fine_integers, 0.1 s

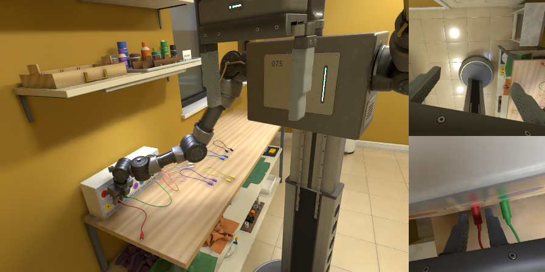R 484 -660 65, 11 -42 -90, -97 -25 0, 27. L 574 128 641, 0 0 -100, 0 -100 0, 110. Base. Camera 819 289 717, -65 -66 -38, -69 72 -8
48448,-65986,6459,22286,-17290,5122,2662,57373,12780,64130,-31415,3,4,11000,0,0,0

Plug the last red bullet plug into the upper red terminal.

48303,-64088,8730,22674,-17037,5048,2662,57355,12749,64139,-31411,6,-27,11000,1,-1,-2
